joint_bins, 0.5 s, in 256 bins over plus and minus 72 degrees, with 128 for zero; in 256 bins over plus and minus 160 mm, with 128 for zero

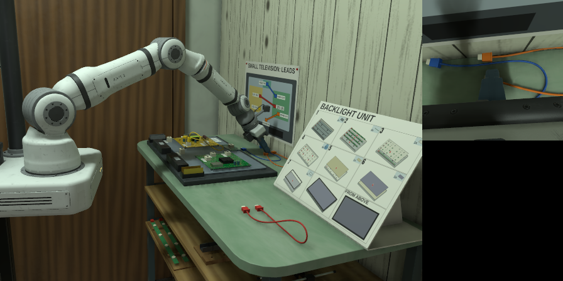R joints -30 62 64 -28 21 -139, 785 378 25, 57 13 -81, 23 -97 0, 0. Torso joints 524. Base. Camera 330 -1092 426, 15 96 -24, 99 -15 2

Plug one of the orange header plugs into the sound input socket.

127 123 135 124 126 133 0 128 128 128 128
